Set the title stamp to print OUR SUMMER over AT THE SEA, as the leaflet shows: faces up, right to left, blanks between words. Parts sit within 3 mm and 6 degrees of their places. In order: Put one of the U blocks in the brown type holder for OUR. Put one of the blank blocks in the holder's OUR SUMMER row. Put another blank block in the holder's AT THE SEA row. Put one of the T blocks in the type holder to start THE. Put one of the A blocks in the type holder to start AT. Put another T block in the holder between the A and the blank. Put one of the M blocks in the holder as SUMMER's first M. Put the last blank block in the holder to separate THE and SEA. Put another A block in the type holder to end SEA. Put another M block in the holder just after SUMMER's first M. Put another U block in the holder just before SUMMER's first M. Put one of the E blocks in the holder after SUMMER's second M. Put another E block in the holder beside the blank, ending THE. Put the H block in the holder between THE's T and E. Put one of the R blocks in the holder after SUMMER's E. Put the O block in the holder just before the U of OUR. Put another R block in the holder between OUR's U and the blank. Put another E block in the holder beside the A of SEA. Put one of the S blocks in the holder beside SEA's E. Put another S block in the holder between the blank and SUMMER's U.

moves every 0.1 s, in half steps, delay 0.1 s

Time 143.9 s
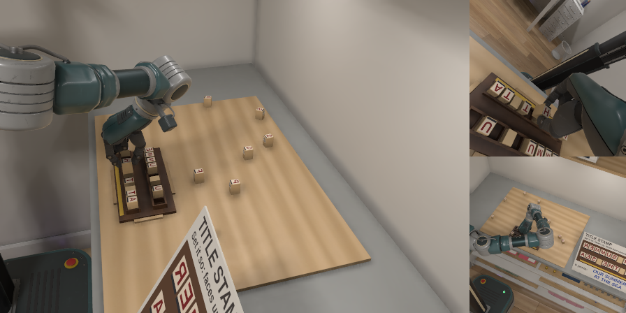C535 R442636440495598517404500474009t515529624i515561625m507545562r490543556l478541551e426562380

R496510500
R496510503499500497500
R498510504
R499510502500500500500
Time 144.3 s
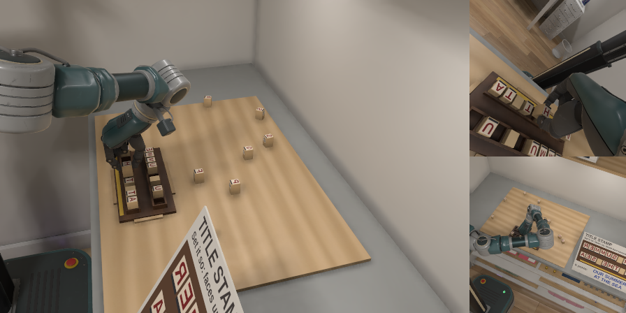C535 R442638440497598518403502474009t515529624i515561625m507545562r490543556l478541551e426562380

R497510501
R497510501
R497510501
R499510502
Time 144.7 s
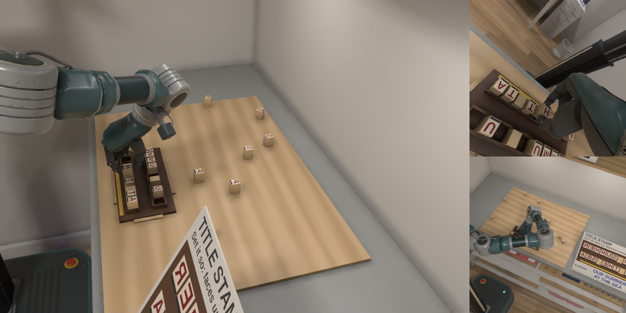C535 R442640440496598518403501474009t515529624i515561625m507545562r490543556l478541551e426563380

R499510502
R497510501
R497510501
R497510501
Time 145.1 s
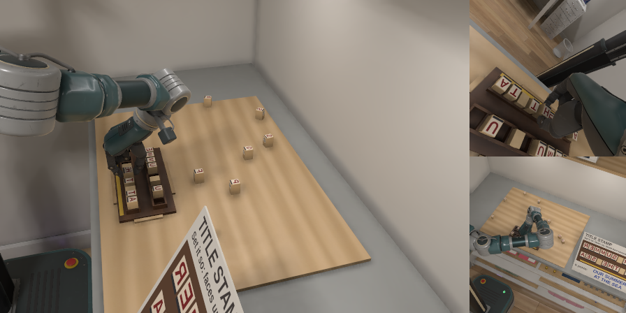C535 R442643440497598518403501474009t515529624i515561625m507545562r490543556l478541551e426564381

R499510502
R499510502
R497508501
hold
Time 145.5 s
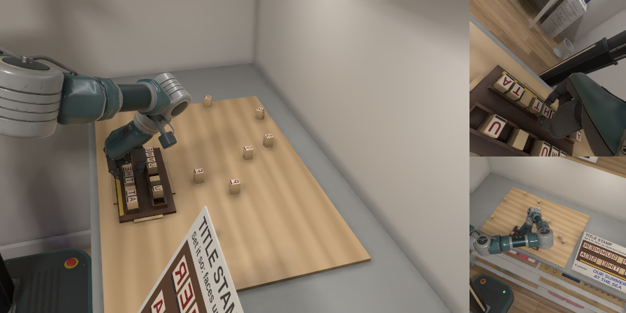C535 R442646440496598518403501474009t515530624i515561625m507545562r490543556l478541551e427565381

R497498501
hold
hold
hold
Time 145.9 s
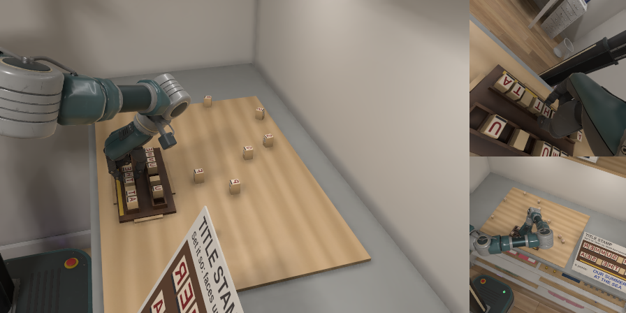C535 R442646440497598518403501474009t515530624i515561625m507545562r490543556l478541551e427565381

hold
R499500502
hold
Rt501506498i501494498
Rt500499500i500501500
hold
Rt500498500i500501500
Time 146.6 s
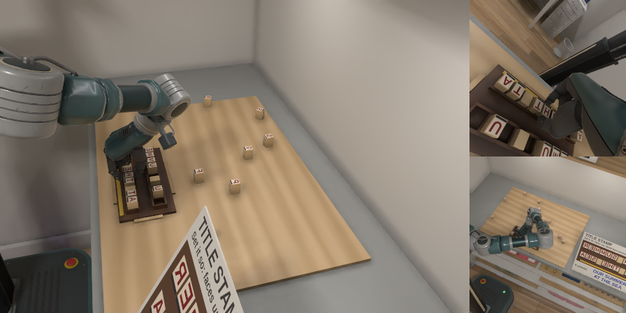C535 R442646440497598518403501474012t515528624i515564626m507545562r490543556l478541551e427565381

Rt500498500i500501500
Rt500497500i500503500
Ri500503500
Rt500499500i500504500m500500502r500499501l500499501
Rm500499505r500499504l500499504
Ri500501500m500499506l500499503
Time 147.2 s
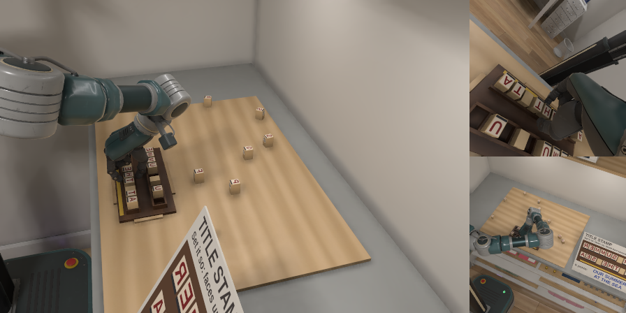C535 R442646440497598518403501474016t515526624i515567626m507545563r490542556l478541551e427565381

R497488501t500496501i500504500m499500506r500499507l501499506
R497474501m500500503r500499505
R500464504500498500500m500500502r500499505l501499504
R502462513500492500500t500499500m500500502r500500502
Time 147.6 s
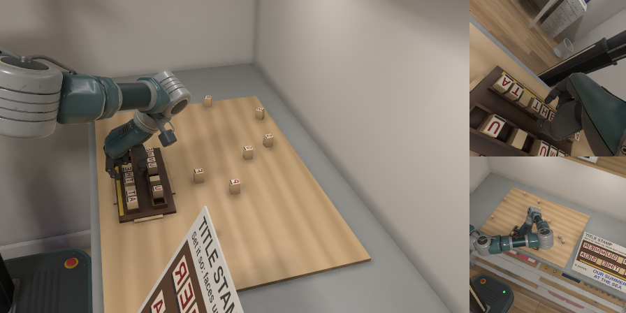C535 R442643440497598518403501474020t515523625i515571626m506545570r490541563l479540558e426564381

R511462531498478499500m500499504
R520462552496460498500m500500502r500500501
R531468573496444498500m500500502
R538476593495428497500m500500501
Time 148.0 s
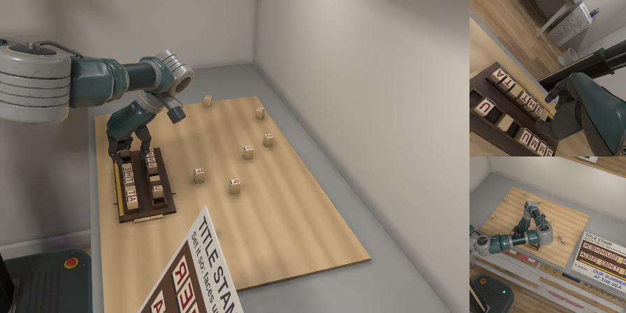C535 R445635446494599516409502458021t515522625i515572626m507544573r490540566l479539559e431561387

R542486604495420497500e560478641
R543494607496418495500e545462649
R541498606497418494500e528462647
R540498603498418495500e513468636
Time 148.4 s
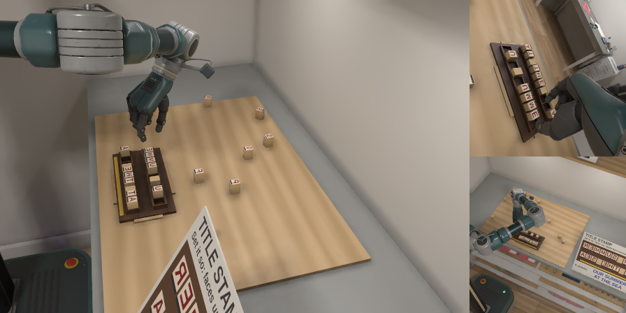C535 R455632470489599507453501412021t515522625i515572626m507544574r490540566l479539559e445554425

R542500604499418493500e502480624
R542500604501416494500e494490604
R542500604501416494500e489496592
R542500604502418492500e489506576
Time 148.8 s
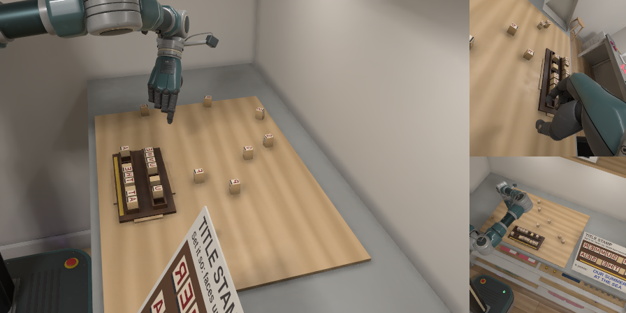C535 R465632493490600499514501401021t515522625i515572626m507544574r490540566l479539559e444551449

R542500604504418493500
R542500604506416494500
R542500604506416494500
R542500604507418495500
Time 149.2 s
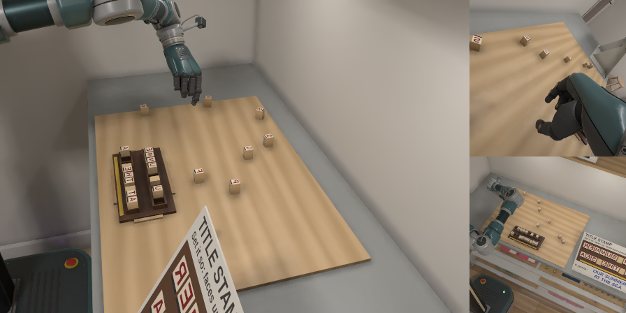C535 R474632515496600497569501428021t515522625i515572626m507544574r490540566l479539559e441552462

R539510596507424495500e497528519
R533526582506434497500e503558506
R525540559505450498500e505572498
R516544538505468498500
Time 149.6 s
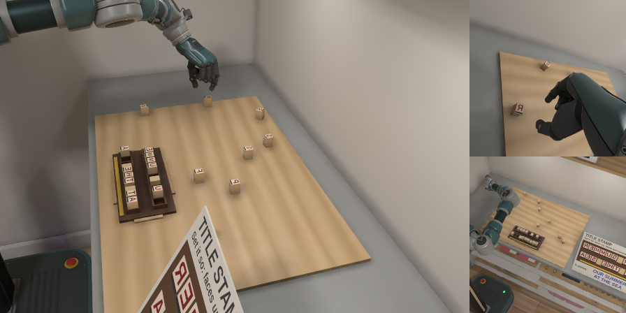C535 R482634533499600498595501469021t515522625i515572626m507544574r490540566l479539559e441558465

R507536520505482498500e501546498
Re502528492
hold
hold
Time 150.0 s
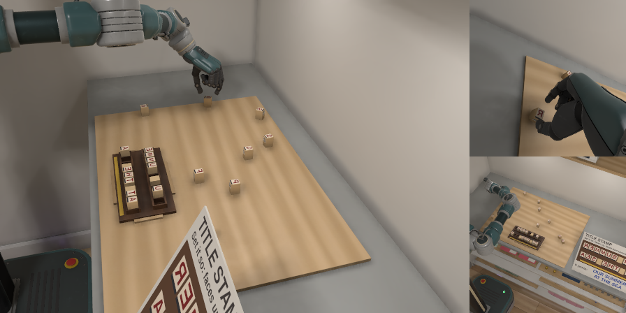C535 R484641539499600500599501485021t515522625i515572626m507544574r490540566l479539559e441567465

hold
hold
hold
R499502497
hold
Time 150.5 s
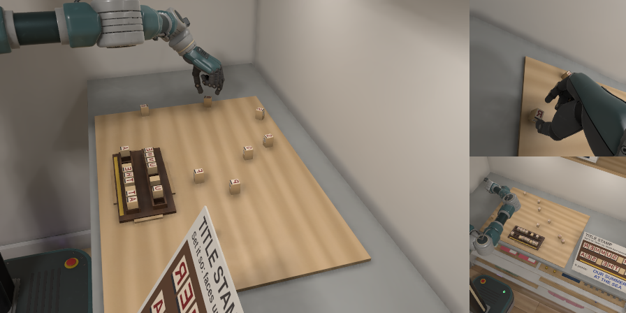C535 R485641538500600500599500484021t515522625i515572626m507544574r490540566l479539559e441567465

hold
R498500499
R496508500498496499500
R491520500498492499500t501504500i500496500
R490524501t501506500i500494500
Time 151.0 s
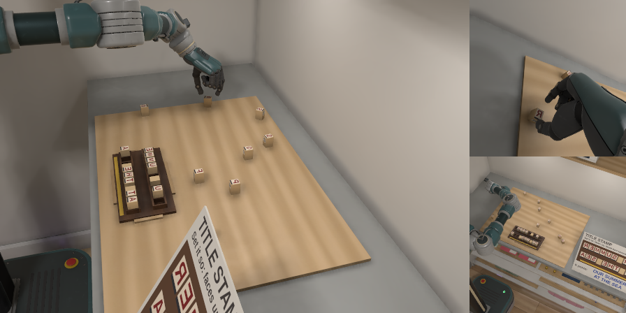C535 R485642538500600500599500485021t515522625i515572626m507544574r490540566l479539559e441567464

R494524499t500506500i500494500
R497516501t500505500i500494500
R497508501t500505500i500494500
Rt500505500i500494500
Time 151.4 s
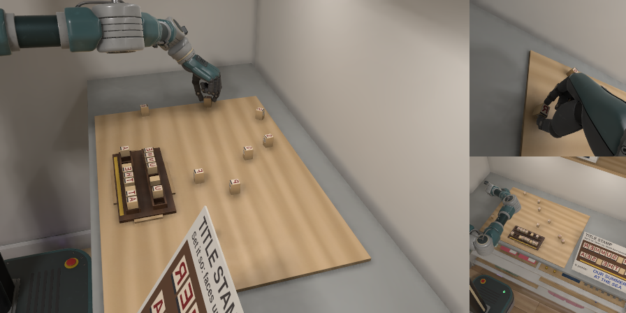C535 R484647538500600500599500488011t515528625i515566626m507544574r490540566l479539559e441570465

Rt500501499i500497499
R498496499t500506498i501492498m500500499r500500499
R498492499t501512496i502488496m500500497r500500497l500500498
R498478499t501515495i502486495l501500497
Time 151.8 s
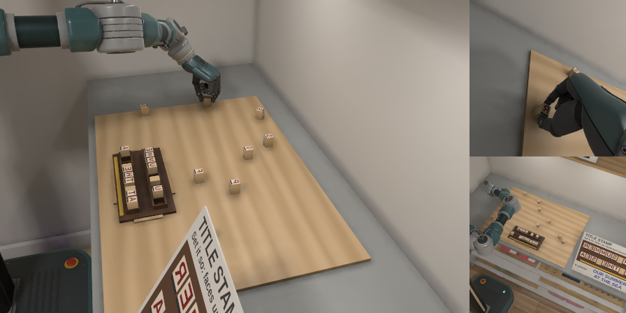C535 R484647538500600500599500488009t515529624i515563626m507544574r490540566l479539559e441570465

R498466499m500500497r500500497
R495456493500498500500t501515496i502486495m500500497r500500497l501501497
R490450485500496500500m500500497r500500497
R479446464500494500500m500500497r500500497l500500498
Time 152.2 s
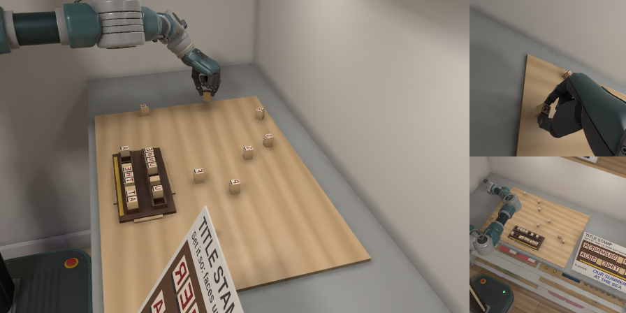C535 R483639537500600500599500489008t515530624i515562625m507544569r490540562l479540555e443564461

R467450439500490500500m500500497r500500497l500500498
R455460415500486500500
R447472396500484500500m500500497r500501497l500501498
R443486390499482502500
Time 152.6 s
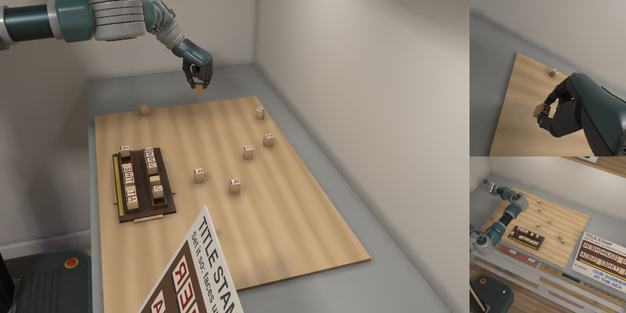C535 R475629522501600500600499497008t515530624i515562625m507544566r490540559l479540553e446555440

R442496389499482502500
R442502392499482502500m500501498r499501499l500501499
R441502394499482502500
R441500394499482502500
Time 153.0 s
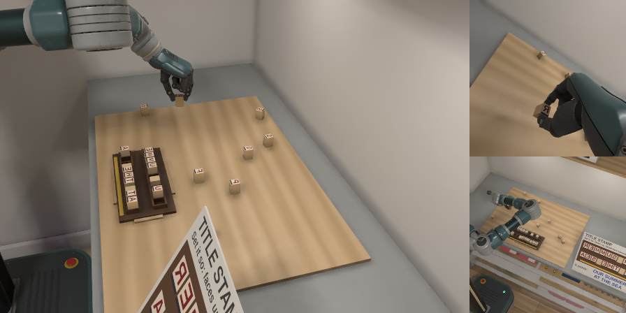C535 R465628501501600501600499509008t515530624i515562625m507544564r490541557l479541552e444552421

R441502394497482501500r500502499
R448514406497484501500
R457526424499488502500
R468534449499492502500
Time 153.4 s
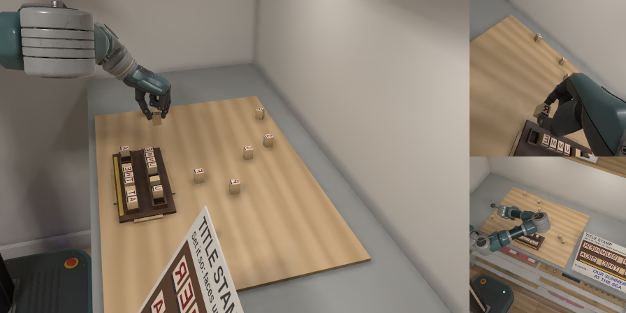C535 R452630476501600500597499523008t515530624i515562625m507545563r490543556l478541551e433554391

R480534469500494500500
R490522485
hold
hold
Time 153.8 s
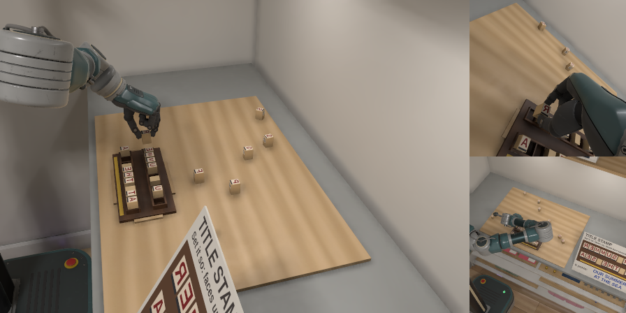C535 R448636470500600500596499527008t515530624i515562625m507545563r490543556l478541551e431557387

hold
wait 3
R498498504
hold
hold
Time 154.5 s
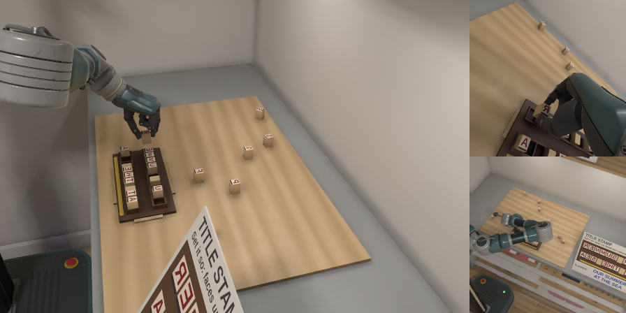C535 R449636471500600500596500526008t515530624i515562625m507545563r490543556l478541551e431557387

hold
R497502501
R497504501
R499506502
R499508502
R497510501
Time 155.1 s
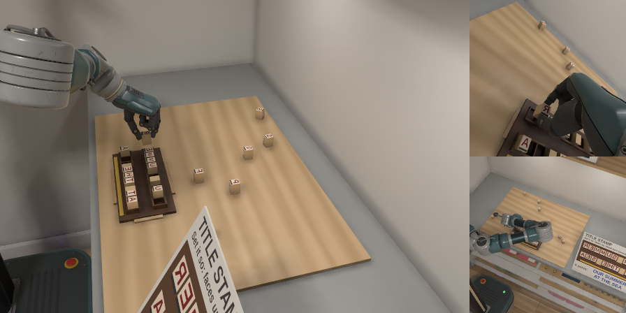C535 R449637470500600500596500526008t515530624i515562625m507545563r490543556l478541551e431558387

R497512501
R497512501
R497510501
R496510503
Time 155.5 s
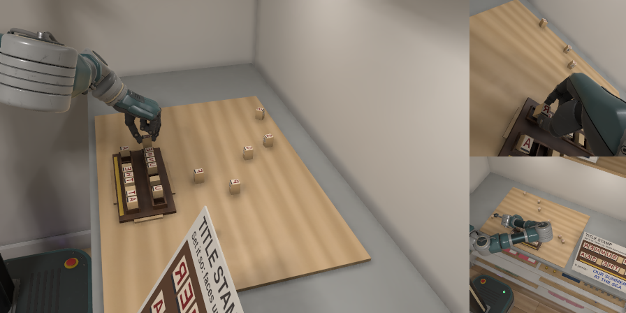C535 R449640470500600500597500526008t515530624i515562625m507545563r490543556l478541551e431560387

R496510503
R497510501
R499510502
R499510502
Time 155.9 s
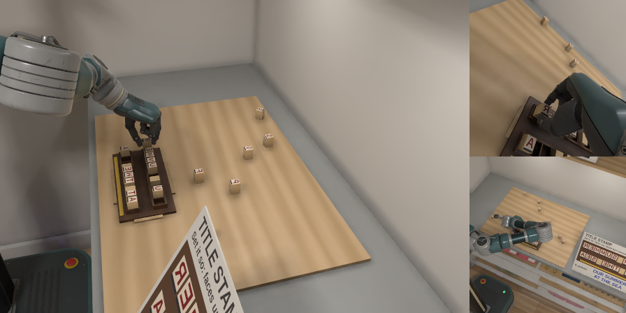C535 R449642470500600500596500526008t515530624i515562625m507545563r490543556l478541551e432561388

R497510501
R497510501
R496512503
R496512503
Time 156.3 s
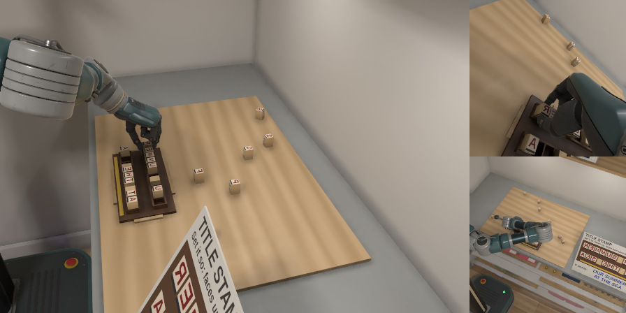C535 R449644470500600500597500526008t515530624i515562625m507545563r490543556l478541551e432562388

R497508501
R497498501
hold
R499500502
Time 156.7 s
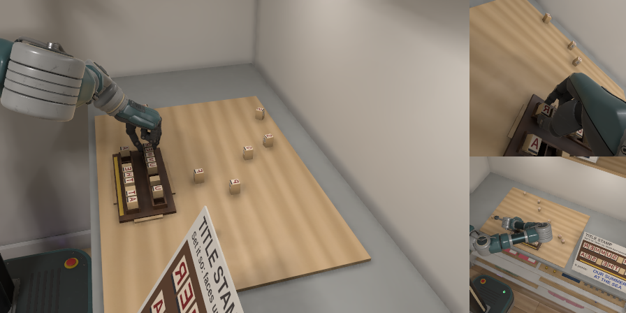C535 R448645470500600500596500526008t515530624i515562625m507545563r490543556l478541551e432563389

hold
R497500501
hold
Rt502513496i502487496
Rt501506499i501494499
Rt500499500i500501500
hold
Rt500498500i500501500
Rt500498500i500502500
Rt500496500i500503500
